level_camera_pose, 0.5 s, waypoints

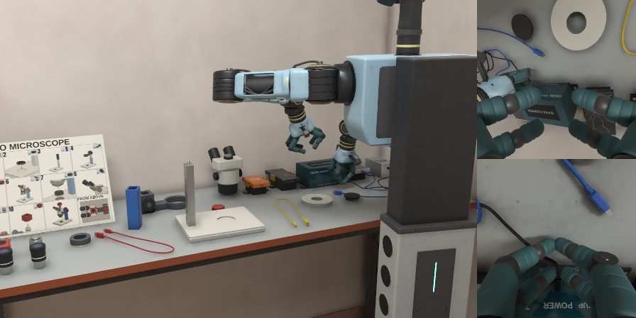R 383 565 1850, -10 97 21, -92 -1 -40, 0, tips 18 -7 131, 19 5 131, -19 10 130, -19 -7 131. L 246 428 1749, 33 91 26, -93 36 -6, 26, tips 19 21 108, 19 -21 109, -19 -20 109, -19 20 109. Base. Camera 607, 0 25 97, 100 1 0
R596641713490597521408499460000t500500500i500500500m500500500r500500500 L562607687533591526407536494026t500500500i500500500m500500500r500500500 B500500500

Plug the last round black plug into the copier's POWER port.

R596641712490597521408499460017t500491500i500513500m500508501r500488501 Li500500499
